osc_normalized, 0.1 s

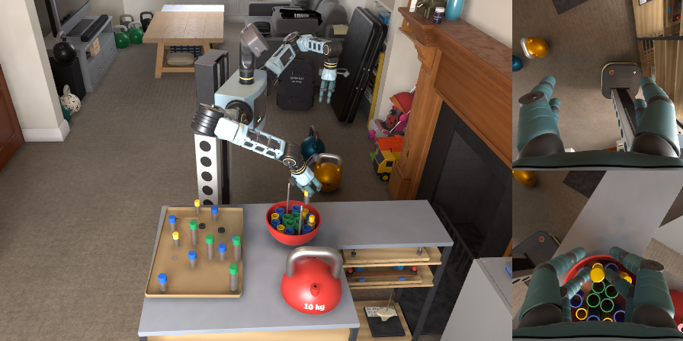R 419 -337 183, 31 40 -87, 79 -61 0, 32, tips 19 -24 131, 19 24 131, -19 16 131, -19 -17 132. L 367 272 306, 0 0 -100, 0 -100 0, 112, tips 19 66 131, 19 -66 131, -19 -66 131, -19 66 131. Base. Camera 601 -1674 1158, -24 80 -56, 95 30 2

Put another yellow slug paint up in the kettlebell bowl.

[-0.001, 0.001, -0.033, 0.000, 0.000, 0.000, 0.44, 0.000, 0.000, 0.000, 0.000, 0.000, 0.000, 0.000, 0.000, 0.000, 0.000, 0.000, 0.000, 0.000, 0.000, 0.000, 0.000, 0.000, 0.000, -1.00, 0.000, 0.000, 0.000, 0.000, 0.000, 0.000, 0.000, 0.000, 0.000, 0.000, 0.000, 0.000, 0.000, 0.000, 0.000]
